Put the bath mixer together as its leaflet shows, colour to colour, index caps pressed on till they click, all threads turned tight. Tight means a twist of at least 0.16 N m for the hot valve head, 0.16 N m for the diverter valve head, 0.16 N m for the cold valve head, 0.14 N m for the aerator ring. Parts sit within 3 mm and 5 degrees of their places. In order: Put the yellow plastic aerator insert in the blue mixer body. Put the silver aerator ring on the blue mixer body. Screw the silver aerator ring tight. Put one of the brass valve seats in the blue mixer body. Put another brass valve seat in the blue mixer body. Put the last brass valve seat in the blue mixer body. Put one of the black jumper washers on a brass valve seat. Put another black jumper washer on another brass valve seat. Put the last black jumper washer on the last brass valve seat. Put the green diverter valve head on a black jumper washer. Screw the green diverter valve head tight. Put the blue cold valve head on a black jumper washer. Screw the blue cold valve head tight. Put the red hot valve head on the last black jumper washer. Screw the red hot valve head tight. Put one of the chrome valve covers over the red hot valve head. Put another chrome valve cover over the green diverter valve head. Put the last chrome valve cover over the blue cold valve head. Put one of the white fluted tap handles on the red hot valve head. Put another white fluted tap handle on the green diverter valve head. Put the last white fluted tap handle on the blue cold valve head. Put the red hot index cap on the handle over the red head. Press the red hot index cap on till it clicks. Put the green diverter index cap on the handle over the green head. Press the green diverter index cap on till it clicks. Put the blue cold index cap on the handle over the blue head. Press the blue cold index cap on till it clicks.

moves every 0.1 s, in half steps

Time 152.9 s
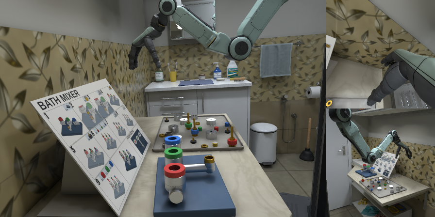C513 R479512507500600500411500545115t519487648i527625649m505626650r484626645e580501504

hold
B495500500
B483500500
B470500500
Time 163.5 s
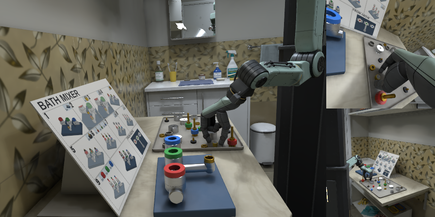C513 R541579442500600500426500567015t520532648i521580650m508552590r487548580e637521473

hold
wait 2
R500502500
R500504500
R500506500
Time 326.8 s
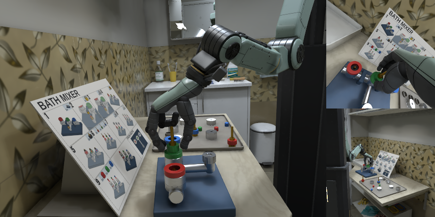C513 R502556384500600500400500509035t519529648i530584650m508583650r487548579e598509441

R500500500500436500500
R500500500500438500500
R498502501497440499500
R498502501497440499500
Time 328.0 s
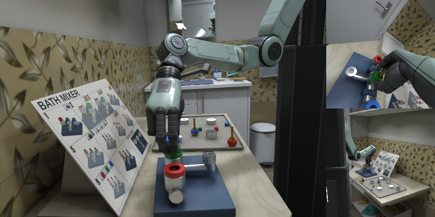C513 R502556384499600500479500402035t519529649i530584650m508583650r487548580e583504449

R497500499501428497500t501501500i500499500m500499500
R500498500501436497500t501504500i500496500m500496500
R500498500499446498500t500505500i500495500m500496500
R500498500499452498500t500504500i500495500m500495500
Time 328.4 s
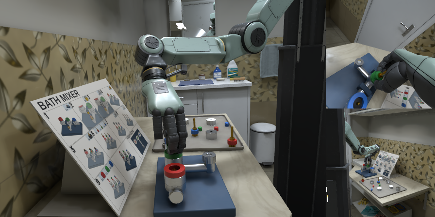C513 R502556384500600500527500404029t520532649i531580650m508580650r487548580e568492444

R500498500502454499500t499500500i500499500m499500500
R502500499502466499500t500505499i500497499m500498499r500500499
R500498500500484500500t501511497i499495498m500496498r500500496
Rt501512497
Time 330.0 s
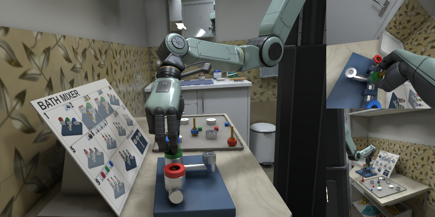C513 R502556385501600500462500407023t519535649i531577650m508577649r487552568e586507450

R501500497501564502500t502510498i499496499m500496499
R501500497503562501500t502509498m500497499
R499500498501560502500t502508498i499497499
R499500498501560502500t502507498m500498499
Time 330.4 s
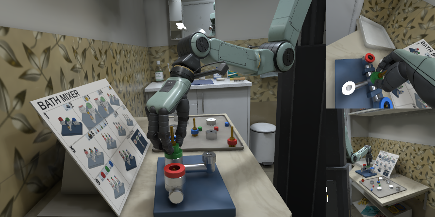C513 R502556384500600500423500436024t519534649i531577650m508577649r487552568e596511450

R499500498500560500500i499498499
R499500498502560499500t503508498r500499500
R499498498503560501500t503511498i499496499m500497499
R499498498503560501500t503514497i499494499m500495499
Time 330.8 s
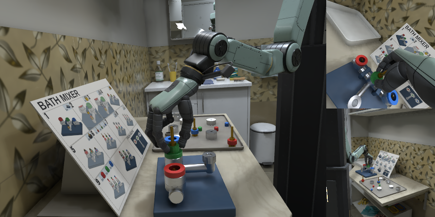C513 R502556384500600499403500477024t519534648i531577650m508577649r487551568e599512446

R499498498502562499500t503515496m500494498
R498500496502564499500t503512497m500495498r500501500
R498500496503568501500t503510498i499495499m500496499
R498500496503570501500t503509498i499497499m500497499
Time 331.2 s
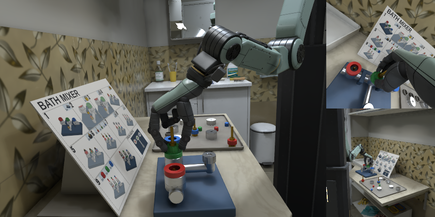C513 R502556384500600499403500526023t519534649i531577650m508576649r487552568e597508438

R498500496502572499500t503508498m500498499
R497500499501572497500t503507499i500498499
R497498499504570498500r500499500
R497498499504564498500t503508498i500497499
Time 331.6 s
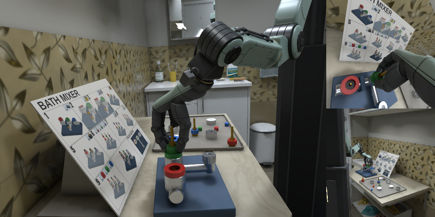C513 R502556384499600499431500573024t519534649i531577650m508577649r487552568e588498426

R497498499502552499500t503509498m500497499
R497498499501542497500
R497498499501536497500t504510498i499496499m500496499r500501500
R497498499501536497500
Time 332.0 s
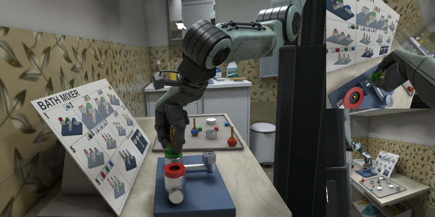C513 R502556384499600500460500592024t519534649i531577650m508577649r487551568e579487417

R497498499502536499500t503509498i499497499
R497498499502526499500t501503499i500499499m500498499
R498498501t500499500i501500500m500500499r500499500
R498498501499492498500m500501500
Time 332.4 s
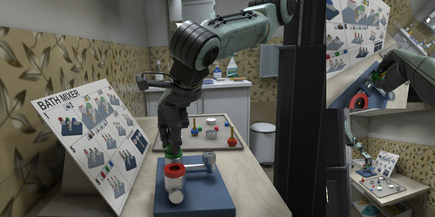C513 R502556384499600500478500598025t518534648i531578649m508578649r487552568e573476412

R500498500499474498500t500499500i500501500
R500500500499466498500t500499500
R501500502500464500500t500497500i499503500m500502500
R503500501500466500500t500496500i500504500m500504499
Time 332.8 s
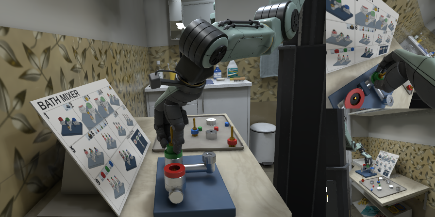C513 R502556384500600499460501591028t518532649i531579649m508580650r487551568e580488418

R503502501502462499500m500504499
R500502500500450500500t501498500i500502500m500502500r500499504
R501502502500438500500i500501500r500499506
R501500502501432502500t501500500i500501500r500499506
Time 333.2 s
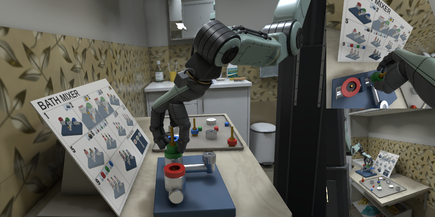C513 R502556384501600500431501572035t519529649i531582650m508584649r487550570e589499427

R501500502499430503500r500499506
R501500502498428501500r500499506
R500502500500430500500r500499504
R500502500500432500500
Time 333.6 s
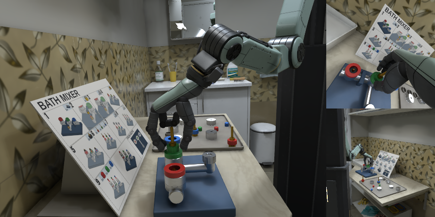C513 R502556384500600501402500519036t519529649i531583650m508583649r487549579e597508439

R500500500498434501500r500500501
R501500502498438501500
R501502502497440499500
R500502500499440498500
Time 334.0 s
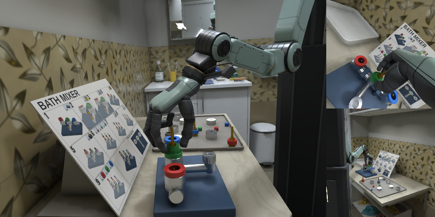C513 R502556384500600500405500470036t519529649i531583650m508583649r487549580e599512446

R497500499499440498500
R497500499497440499500
R500500500497440499500
R501502502499440498500
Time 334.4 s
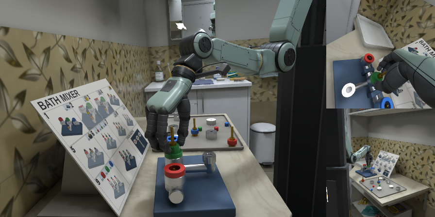C513 R502556384500600500428500430036t519529649i531583650m508583649r487549580e595511450

R500500500500438500500
R498500501499436498500
R498502501499436498500
R500500500499432498500
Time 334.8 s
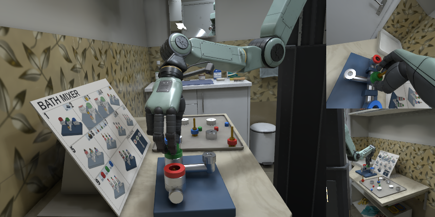C513 R502556384499600500470500405036t519529649i531583650m508583649r487549580e585506449

R500500500501428497500
R498498501501430497500t500502500i500499500m500499500
R500498500499440498500t500506500i500496500m500495500
R500500500500450500500t500509500i500492500m500492500
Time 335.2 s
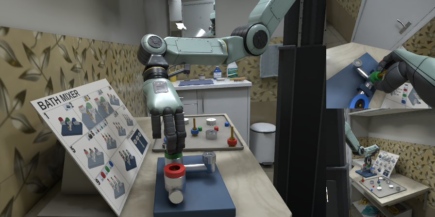C513 R502556384500600500516500401034t519530649i531583650m508583649r487549580e570494445

R500500500500454500500t500504500i500494500m500496500
R500498500502456499500t500498500i500501500m500496500
R500498500502470499500t500508498i499497499m500497499r500500499
Rt501519495i498492498m500493497r500500496
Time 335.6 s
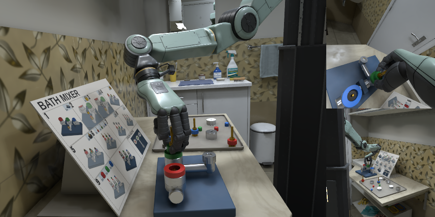C513 R502556384500600500549500413025t520533649i531579650m508577650r487549579e560483440

R501500502500498500500t502525492i498488497m499491496
Rt501519494i499491497m499493497r500500496
Rr500500497
R502498499500502500500i499490497m500492497r500500497
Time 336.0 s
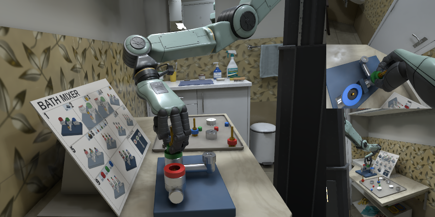C513 R502556384500600500550500414022t519536648i531578649m507576649r487549574e560482440

R502498499500516500500t502519495r500501497
R502498499500534500500t502521494r500501497
R502498499500544500500t503522493i498489497m500491496r500501497
R502498499500546500500t503523492r500501497
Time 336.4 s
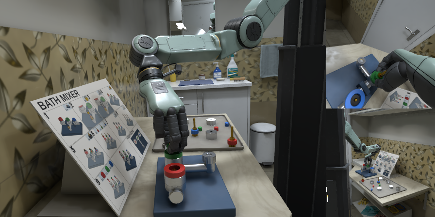C513 R502556385500600500530500405022t518536648i531578649m508576649r487550570e567491444

R502500499500552500500t504526491i498488496m500489495
R502500499500564500500r500501498
R501498497498572501500
R501498497499572503500
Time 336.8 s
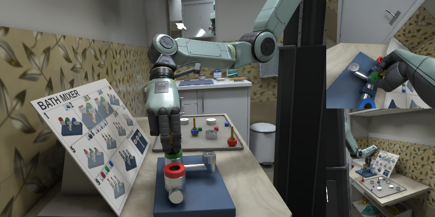C513 R502556385501600500484500401022t518536648i531577649m508576649r487551568e581503449

R501498497501568502500
R501498497501566502500
R499498498501564502500
R498498496501562502500
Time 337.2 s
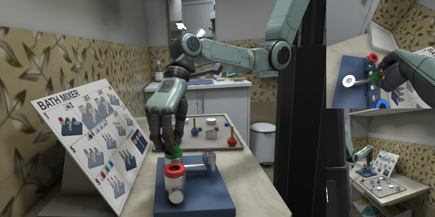C513 R502556385501600500442501419022t518536648i531577649m508576649r487551567e593510450

R498498496499560503500
R498498496499560503500t506526491
R498498496500560500500
R498498496500560500500
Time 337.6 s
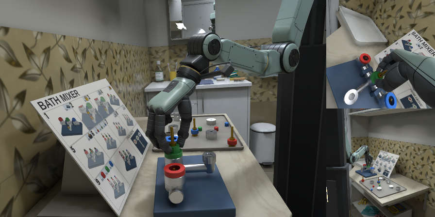C513 R502556385501600499409500459022t519536648i531577649m508576649r487551567e599512448

R498498496503562501500
R498498496503562501500
R498498496501564502500
R497498497501566502500
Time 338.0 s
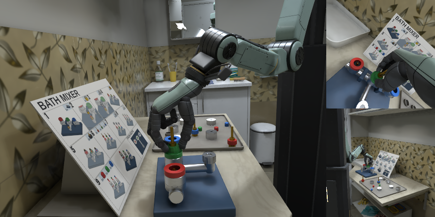C513 R503556385500600499400500505022t519536648i531577649m508576649r487551567e599510442

R496498495502568499500
R496498495502572499500
R497498497503572501500
R497498497502572499500
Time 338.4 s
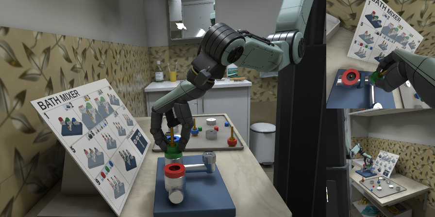C513 R502556384500600499417500556022t517536648i531577649m508576649r487551567e592503431

R497496497502570499500
R496496500502562499500t509526492i498488497
R496496502502548499500
R498496501502538499500t513526491m499487495
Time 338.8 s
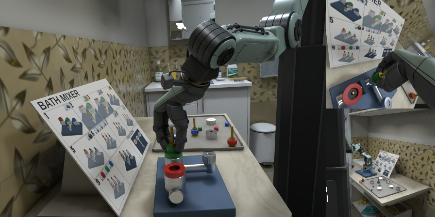C513 R502556384500600500450500586021t514536648i531575649m509578649r487551567e582491420

R498498501502536499500
R498498501500536500500
R500498500499536498500t514526491m499486495
R501498502499526498500
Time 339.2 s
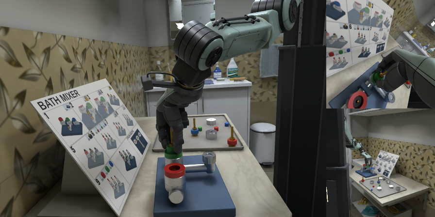C513 R502556384500600500474500597021t513536648i532575649m508579650r487551567e574479413

Rt517526491m499484494
hold
hold
Rt519527491
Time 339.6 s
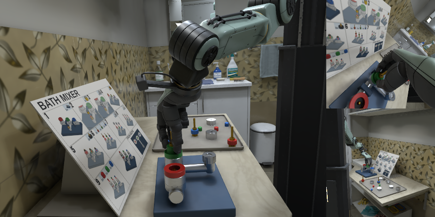C513 R502556384500600500477500597021t513536648i532575649m508578650r487551567e573476412

Rt514525493i497490497m499487495
Rt508511498i498495499m500494498
Rt499500500i500499500m500502501
R497496499m500502500
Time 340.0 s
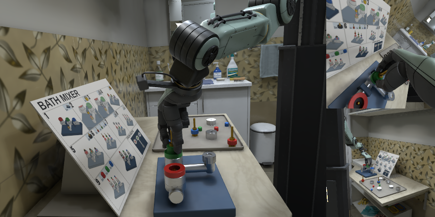C513 R502556384500600500478500598023t513535648i532577650m508577650r487551567e573476412

R497498499500502500500t500500499i500500499m500502500
Rt501500499m500502499
R500498500t501499500i500502500m500503500
Rt502494500i500506500m500506500r500499502
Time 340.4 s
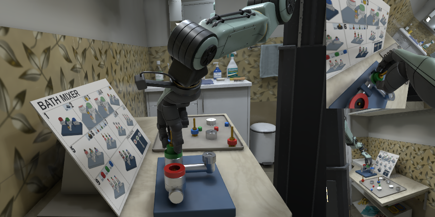C513 R502556384500600500479500598027t512533648i532578649m508581649r487551567e573476412

Rt505492500i499508500m500507500r500498506
Rt505494500i499506500m500504500r500499506
Rt504498501m500500501r500499507
Rr500499506
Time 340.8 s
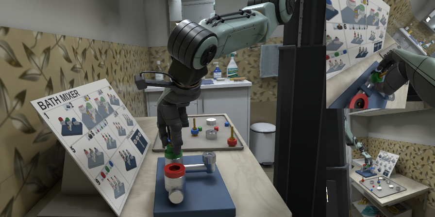C513 R502556384500600500479500598041t518526648i531585649m508586650r487549574e573476412

R500498500m500499500r500499505
R501490502500496500500t501501500
R503478503500490500500
R508474508500486500500t501499500i500501501m500502500
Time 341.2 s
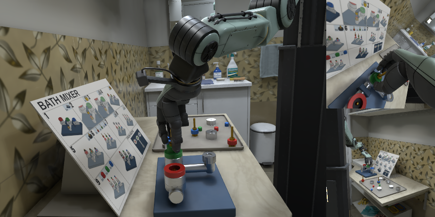C513 R502554384500600500476500597040t519527649i531585649m508585650r487548579e575480414

R514480518500482500500
R519488529500482500500
R520492533500482500500
R519492535500482500500
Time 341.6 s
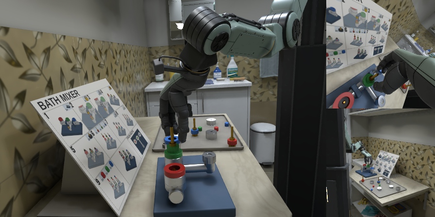C513 R506550390500600500462500593042t520526649i531586650m508587650r487548579e583493422

R522496543500480500500
R527498554502476499500
R531500563502474499500
R532504571500470500500
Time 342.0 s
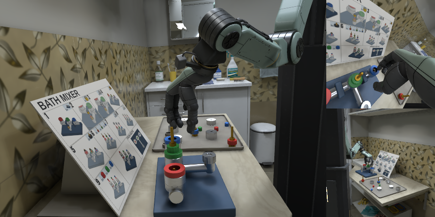C513 R511549401500600500446500584042t520526649i531586650m508587650r487548579e594506435

R531506578501468502500
R531506584501466502500
R531508589502464499500
R531510589502464499500
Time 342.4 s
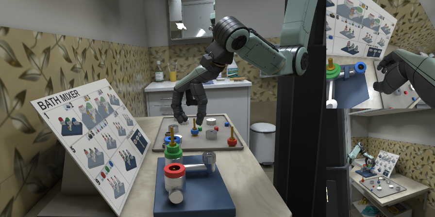C513 R517550417500600500428500570042t520526649i531586650m508587650r487548579e610516452

R529512590500464500500
R527512589500464500500
R525512589500464500500
R523514590501466502500
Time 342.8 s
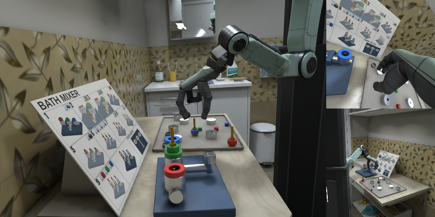C513 R524552437501600500412501547042t520526649i531586650m508587650r487548579e627520467

R521516591501466502500
R518516584501466502500
R514516579503468501500
R508520575502470499500
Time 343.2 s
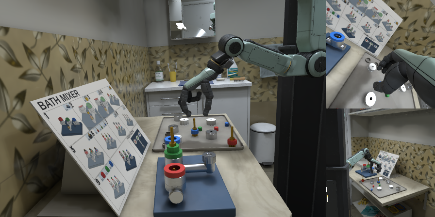C513 R528556458500600500402500518042t520526649i531586650m508587650r487548579e641520472

R503528568500468500500
R497534555501466502500
R493540535503464501500
R494538516502468499500
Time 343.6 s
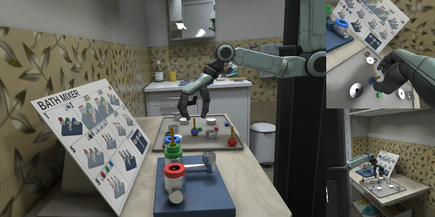C513 R528563470500600500400500492042t520526649i531586650m508587650r487548579e642520470

R496528506502476499500
R498518501500484500500
hold
hold
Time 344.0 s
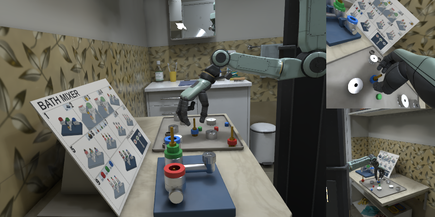C513 R527568471500600500402500479042t520526649i531586650m508587650r487548579e640521470

hold
hold
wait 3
R500502500
hold
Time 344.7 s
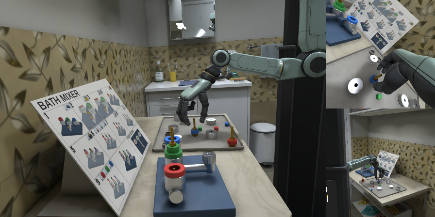C513 R527568471500600500402500480042t520526649i531586650m508587650r487548579e640521470

hold
hold
R500514500
R502530499
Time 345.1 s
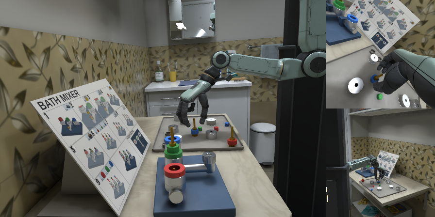C513 R527570471500600500402500480042t520526649i531586650m508587650r487548579e640521470

R502536499
R500534500
R501528502
R503518501
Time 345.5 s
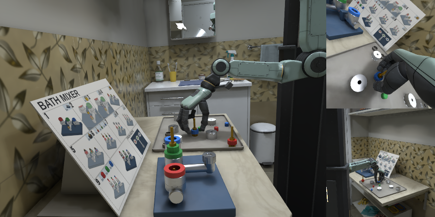C513 R528577471501600500402500480042t520526649i531586650m508587650r487548579e641520470

R500508500
hold
R500500500
Rt500502500i500496500m500498500
Rt500505500i500493500m500494500
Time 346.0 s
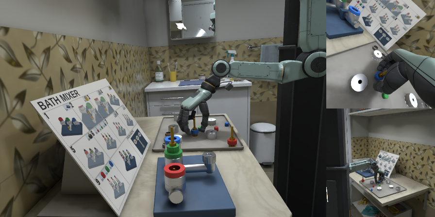C513 R527578471500600500402500480041t520526649i531585650m508587650r487548579e641520470

R500502500t500509500i500493500m500491500
Rt500504500i500493500m500495500
Rt500504500m500495500
Rt500500499m500499500
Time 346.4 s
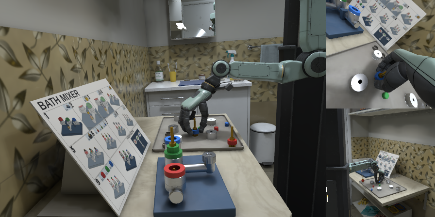C513 R527578471500600500402500480027t520532649i531577651m508579650r487548579e641520470

Rt500505499i499497499m500498499r500500499
Rt501509498i499496498m500497498r500500496
Rt501510498
Rt501510498i499495499m500496499r500500496
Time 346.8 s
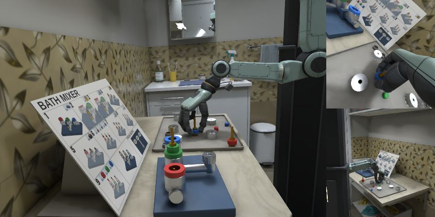C513 R527578471500600500402500480025t520533648i531577650m508578649r487548576e641520470

Rr500500497
Rr500500497
Rr500501497
R499496498500498500500
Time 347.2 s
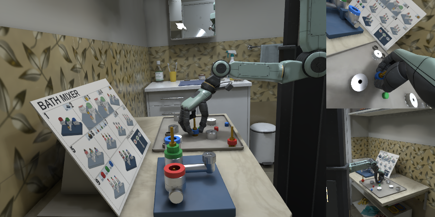C513 R528578471500600500402500480024t520534648i531577650m508578650r487548573e641520470

R498486496500492500500r500501497
R496472491500484500500
R490462476500474500500r500501497
R484458457500466500500i499494498
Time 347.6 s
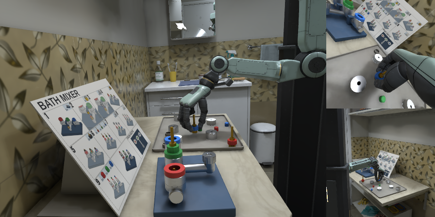C513 R527573468500600500405500468024t520534648i531577650m508578650r487550569e638521470

R476456438500464500500t500511497m500495498r500502499
R471458427500464500500t501512497i499493498m500494498
R469460422500462500500
R469462422497462499500
